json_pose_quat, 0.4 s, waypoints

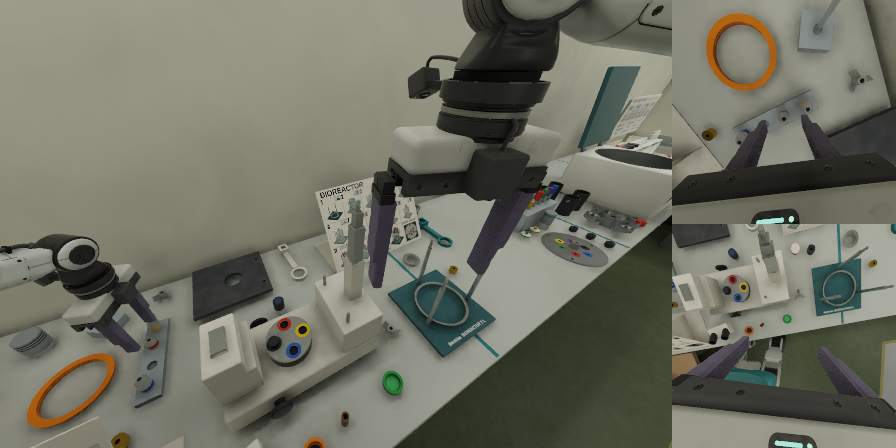R 336 -162 1160, 0 0 -100, 0 -100 0, 128. L 521 407 843, 0 0 -100, 100 0 0, 64. Base. Head -9 35. Camera 157 -14 1370, 81 -13 -58, -16 -99 0
{"right": {"position": [0.336, -0.162, 1.160], "rotation": [0.000, -1.000, 0.000, 0.000], "gripper": 0.128}, "left": {"position": [0.521, 0.407, 0.843], "rotation": [0.001, -0.707, -0.708, 0.001], "gripper": 0.064}, "base": [0.000, 0.000, 0.000], "head": [-0.160, 0.616]}

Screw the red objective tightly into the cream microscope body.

{"left": {"position": [0.521, 0.406, 0.835], "rotation": [0.000, -0.707, -0.707, 0.000]}}
